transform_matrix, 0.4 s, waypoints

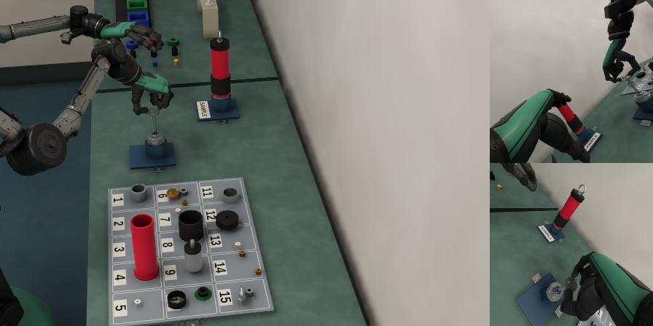R 547 -55 124, 0 0 -100, 100 -1 0, 14, tips 18 26 107, 17 66 108, 7 45 64, -10 42 57, -22 42 51. L 620 165 154, 39 -60 -70, -39 59 -71, 96, tips 15 12 123, 21 -106 124, 4 -106 125, -12 -107 122, -28 -104 102. Base. Camera -124 -1665 1184, 41 71 -58, 86 -50 0
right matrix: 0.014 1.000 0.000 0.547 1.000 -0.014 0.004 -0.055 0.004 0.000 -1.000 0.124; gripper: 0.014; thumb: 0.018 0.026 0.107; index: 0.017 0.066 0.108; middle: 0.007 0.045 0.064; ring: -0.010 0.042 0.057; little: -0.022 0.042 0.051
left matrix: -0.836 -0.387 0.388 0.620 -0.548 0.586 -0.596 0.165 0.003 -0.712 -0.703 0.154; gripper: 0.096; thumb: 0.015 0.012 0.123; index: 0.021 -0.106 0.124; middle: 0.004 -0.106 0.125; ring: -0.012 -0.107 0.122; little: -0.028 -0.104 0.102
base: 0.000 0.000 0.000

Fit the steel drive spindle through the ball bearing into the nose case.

right matrix: 0.014 1.000 0.000 0.547 1.000 -0.014 0.004 -0.056 0.004 0.000 -1.000 0.116; gripper: 0.000; thumb: 0.017 0.029 0.105; index: 0.018 0.060 0.107; little: -0.021 0.042 0.052
